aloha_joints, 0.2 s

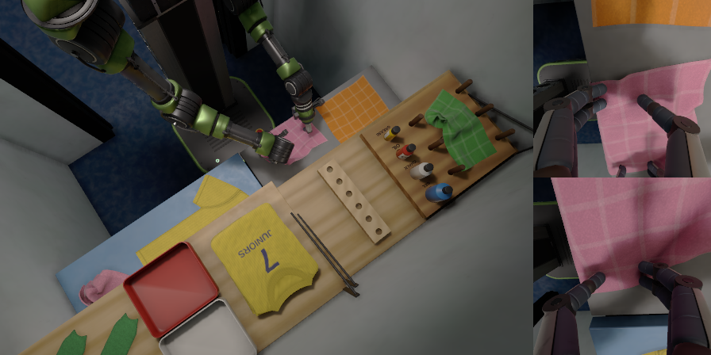R joints -37 13 63 22 -109 35, 361 42 -3, 0 0 -100, 100 5 0, 45, tips 0 -32 145, 12 30 146, -12 31 146. L joints 3 -26 101 13 -36 160, 340 223 -3, -1 1 -100, 99 -15 -1, 42, tips 0 30 145, 12 -29 146, -12 -29 146. Torso joints 679. Base. Camera 664 -168 1376, -16 10 -98, 57 82 0
[0.059, -0.453, 1.759, 0.221, -0.636, 2.794, 0.33, 0.000, 0.030, 0.145, 0.012, -0.029, 0.146, -0.012, -0.029, 0.146, -0.651, 0.218, 1.100, 0.388, -1.898, 0.612, 0.36, 0.000, -0.032, 0.145, 0.012, 0.030, 0.146, -0.012, 0.031, 0.146, 0.679, 0.000, 0.000, 0.000]

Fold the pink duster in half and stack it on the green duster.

[0.063, -0.446, 1.736, 0.231, -0.621, 2.781, 0.33, 0.000, 0.030, 0.145, 0.012, -0.029, 0.146, -0.012, -0.029, 0.146, -0.649, 0.227, 1.070, 0.385, -1.879, 0.602, 0.36, 0.000, -0.032, 0.145, 0.012, 0.031, 0.146, -0.012, 0.031, 0.146, 0.679, 0.000, 0.000, 0.000]
